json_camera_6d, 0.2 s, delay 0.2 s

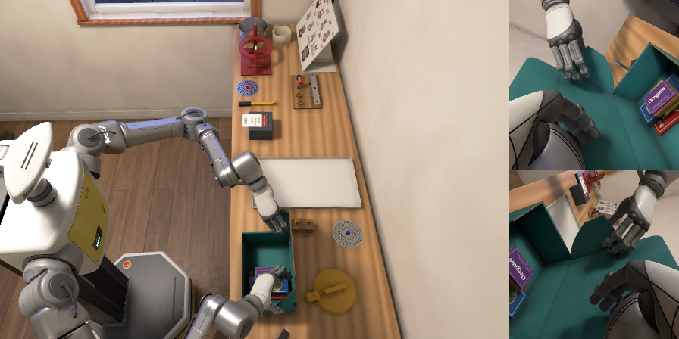R 80 375 1074, 63 42 66, 12 -89 45, 80, tips 10 -1 133, 25 96 135, 6 96 135, -11 96 131. L 79 172 1205, 48 48 73, -19 -76 62, 66, tips 12 -8 134, 25 -89 135, 6 -91 135, -12 -87 131. Base. Camera 2194, 0 -55 -83
{"right": {"position": [0.080, 0.375, 1.074], "rotation": [-0.771, 0.198, 0.606, 0.124, -0.886, 0.447], "gripper": 0.080, "thumb": [0.010, -0.001, 0.133], "index": [0.025, 0.096, 0.135], "middle": [0.006, 0.096, 0.135], "ring": [-0.011, 0.096, 0.131]}, "left": {"position": [0.079, 0.172, 1.205], "rotation": [-0.856, 0.436, 0.278, -0.188, -0.762, 0.619], "gripper": 0.066, "thumb": [0.012, -0.008, 0.134], "index": [0.025, -0.089, 0.135], "middle": [0.006, -0.091, 0.135], "ring": [-0.012, -0.087, 0.131]}, "base": [0.000, 0.000, 0.000]}

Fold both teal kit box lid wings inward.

{"right": {"position": [0.080, 0.375, 1.075], "rotation": [-0.770, 0.197, 0.606, 0.125, -0.886, 0.446], "gripper": 0.074, "thumb": [0.011, 0.007, 0.134], "index": [0.025, 0.096, 0.135], "middle": [0.006, 0.097, 0.135], "ring": [-0.011, 0.096, 0.131]}, "left": {"position": [0.078, 0.173, 1.205], "rotation": [-0.856, 0.436, 0.277, -0.188, -0.763, 0.619], "gripper": 0.075, "thumb": [0.012, -0.005, 0.134], "index": [0.025, -0.096, 0.135], "middle": [0.006, -0.096, 0.135], "ring": [-0.012, -0.097, 0.131]}, "base": [0.000, 0.000, 0.000]}
